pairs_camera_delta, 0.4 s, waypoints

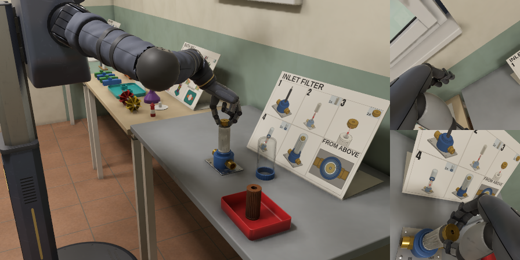R 94 -30 1224, 1 92 39, 100 -2 4, 21, tips 15 28 124, 24 64 125, 6 63 125, -10 43 56, -22 42 51. L 46 -531 1300, 1 93 38, -87 19 -45, 96, tips 15 12 123, 21 -106 124, 4 -106 125, -13 -107 122, -28 -104 102. Camera 595, -1 -93 -38

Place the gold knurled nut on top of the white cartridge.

R: position x=-1 y=+1 z=+1 rotation rx=-0.3 ry=+42.8 rz=+17.9 grip=-15 thumb thumb_x=+2 thumb_y=+14 thumb_z=-4 index index_x=-1 index_y=-8 index_z=-2 middle middle_x=+0 middle_y=-5 middle_z=-2 ring ring_x=+0 ring_y=+0 ring_z=+0 little little_x=+0 little_y=+0 little_z=+0 | L: position x=+1 y=+0 z=+0
